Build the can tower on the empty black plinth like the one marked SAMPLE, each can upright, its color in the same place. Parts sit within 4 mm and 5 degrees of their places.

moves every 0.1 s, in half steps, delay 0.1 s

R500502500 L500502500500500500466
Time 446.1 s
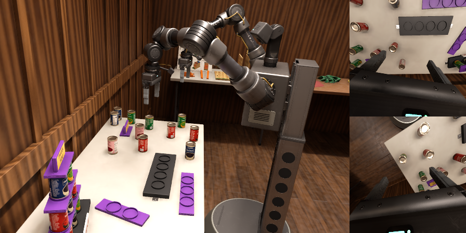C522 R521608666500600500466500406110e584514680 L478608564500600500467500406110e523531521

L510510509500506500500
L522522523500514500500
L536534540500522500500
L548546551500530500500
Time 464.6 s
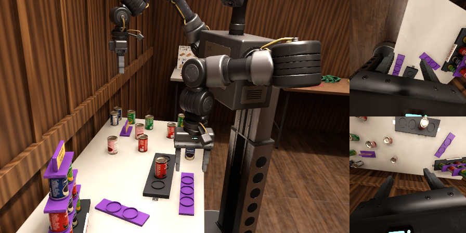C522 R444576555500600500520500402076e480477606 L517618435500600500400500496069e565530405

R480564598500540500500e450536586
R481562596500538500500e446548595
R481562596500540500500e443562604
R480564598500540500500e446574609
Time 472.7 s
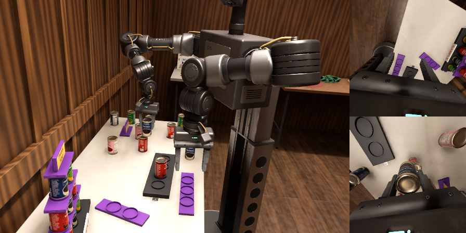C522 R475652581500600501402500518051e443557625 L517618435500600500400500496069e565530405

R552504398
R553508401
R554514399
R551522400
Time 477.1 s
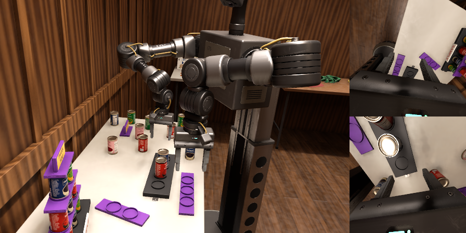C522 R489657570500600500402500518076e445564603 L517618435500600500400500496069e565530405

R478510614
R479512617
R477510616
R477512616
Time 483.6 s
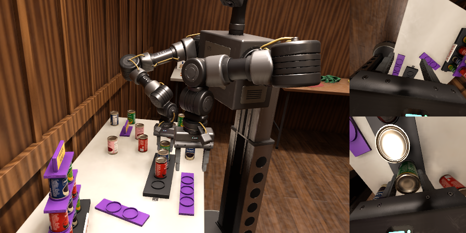C522 R497673562500600500402500518052e450579593 L517618435500600500400500496069e565530405

hold
hold
R500502500500500500517
hold
hold
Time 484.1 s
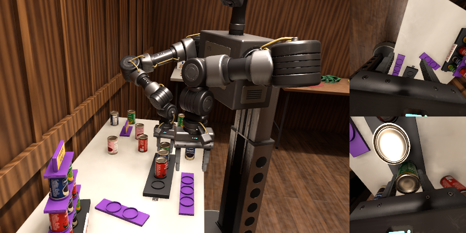C522 R497674562500600500402500518052e451579593 L517618435500600500400500496069e565530405

hold
hold
hold
R500498500
R500470500
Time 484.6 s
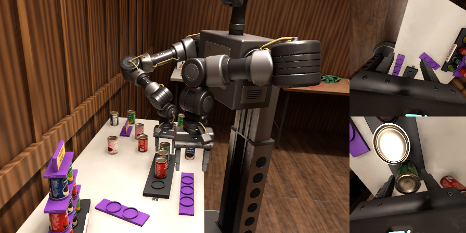C522 R497674562500600500402500518069e451579593 L517618435500600500400500496069e565530405

R499440504
R493418517
R486414535502502501507
R472432563
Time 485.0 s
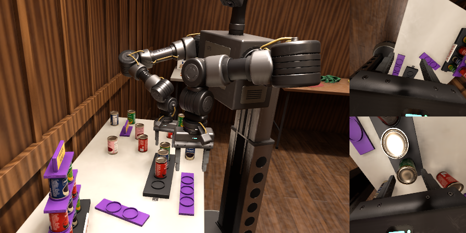C522 R496661564500600500402500518069e447567594 L517618435500600500400500496069e565530405

R462456583500502500500e474446597
R455482599500502500500e480470629
R452498601500504500500e490484645
R454508601e501494656
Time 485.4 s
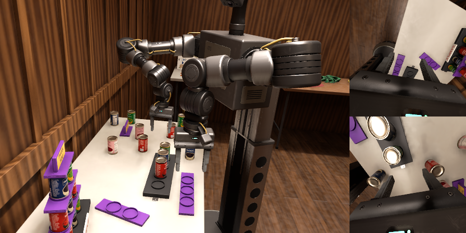C522 R488652581500600500402500519076e443560618 L517618435500600500400500496069e565530405

R455512599500504500500e516496661
R455514599
R452514601502504501500
R452514603
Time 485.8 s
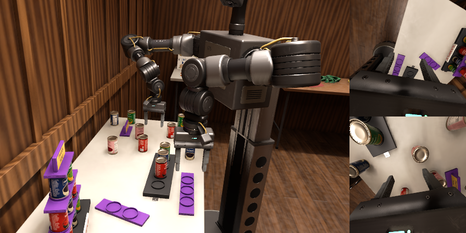C522 R478654601500600500402500522076e449559651 L517618435500600500400500496069e566530405

R454514601500502500500
R455514599500502500500
R455512599500504500500e574486604
R453512599e573484594
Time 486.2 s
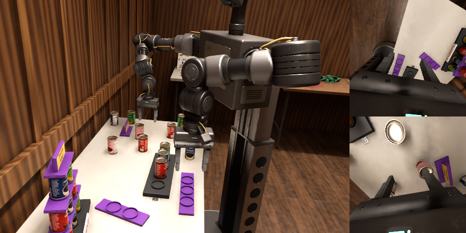C522 R468657621500600500403500524076e463558677 L517618435500600500400500496069e566530405

R452514601500504500500e571488579
R453514599
R453514599499502502500
R453512599501502502500
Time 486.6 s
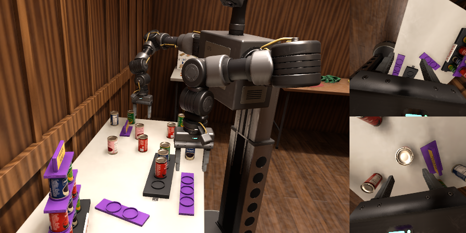C522 R458659642500600500403500526076e477556691 L517618435500600500400500496069e566530405

R455512599502504501500
R453512599
R453514599500504500500
R455514597
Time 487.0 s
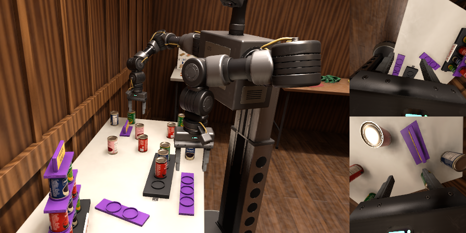C522 R448661662500600500404500528076e484556697 L517618435500600500400500496069e566530405

R459512592
R466510576501502502500e501496502
R474508555
R483504529
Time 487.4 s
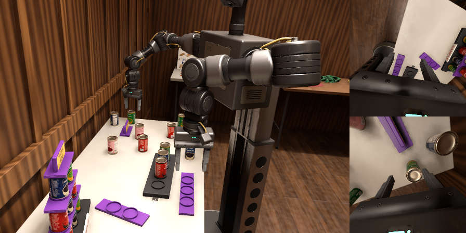C522 R440663679500600500405500530076e485556697 L517618435500600500400500496069e566530405

R495502511
hold
hold
hold
hold
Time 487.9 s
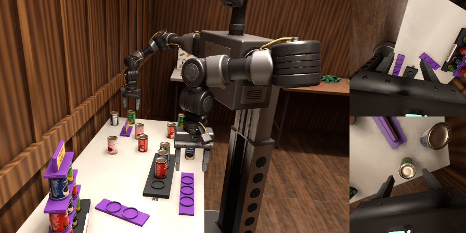C522 R439663682499600500405499530076e485556697 L517618435500600500400500496069e566530405

hold
R501502498
hold
R501502498
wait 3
R500522500
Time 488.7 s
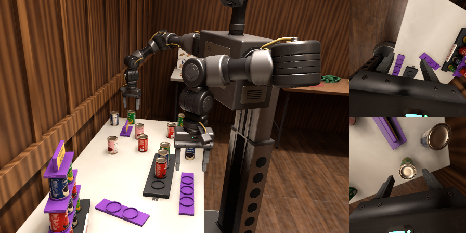C522 R439663681499600500405499530076e485556697 L517618435500600500400500496069e565530405

R500542500
R500558500
R500560500
R500552500500498500500
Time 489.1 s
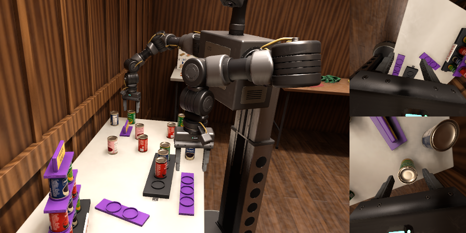C522 R439672681500600500405500530076e480560694 L517618435500600500400500496069e566530405

R500538500500496500460
R500522500500500500460
R502510501500504500460
R500504500500504500460
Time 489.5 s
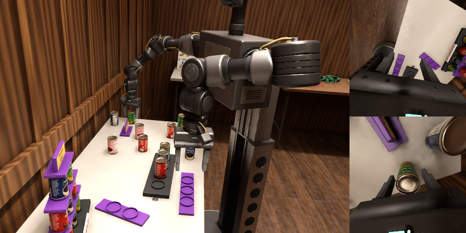C522 R439678681500600500404500529056e478562692 L517618435500600500400500496069e566530405

R500502500500502500460
R500502500500500500490
R500498500499500502490
R501474498500500500490
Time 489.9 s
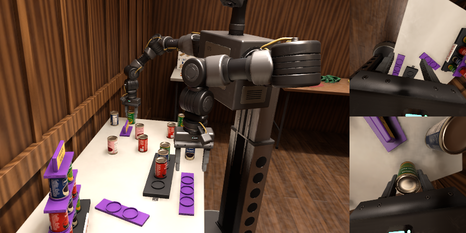C522 R439678681500600500405500530052e479562692 L517618435500600500400500496069e566530405

R502446494500500500500
R507422475
R513412454
R521422427
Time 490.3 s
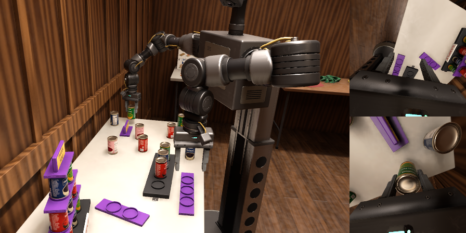C522 R440664677499600500405499530051e484557697 L517618435500600500400500496069e565530405

R526442408
R530462394
R530476388
R533484387
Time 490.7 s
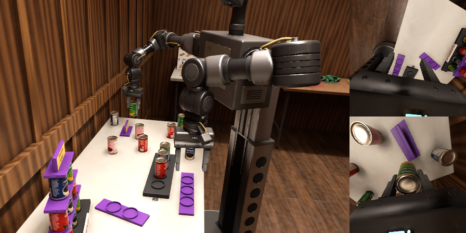C522 R446655657499600501405499530051e482555695 L517618435500600500400500496069e565530405

R533488387
R533490387
R533490387
R532490389e431498430
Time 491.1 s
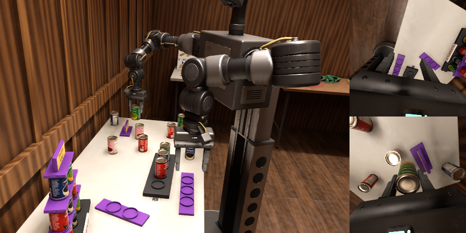C522 R453652634500600501405499530051e470556685 L517618435500600500400500496069e565530405

R532488389e428494419
R533488387
R533488385
R533490387
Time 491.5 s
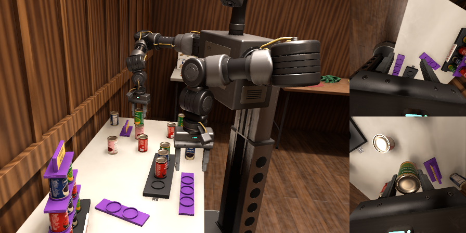C522 R460650611500600501405500530051e455556665 L517618435500600500400500496069e565530405

R533490387e442496377
R533490387e447478364
R533488387e458472357
R533488387e469478360
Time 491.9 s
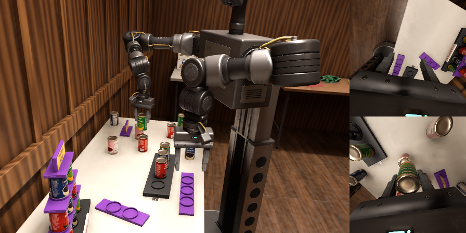C522 R467647588500600501405500530051e445553637 L517618435500600500400500496069e565530405

R534488389e482486368
R533486387e492490367
R532488389e505480368
R532490389e512466370
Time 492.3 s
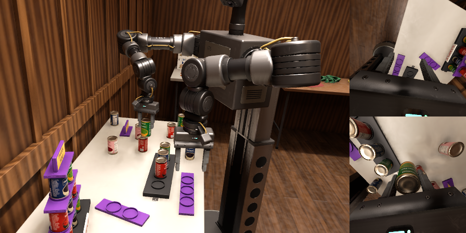C522 R474645565500600501405500530051e443551610 L517618435500600500400500496069e565530405

R532488389e520472379
R533488387e526482387
R534490387
R532490389
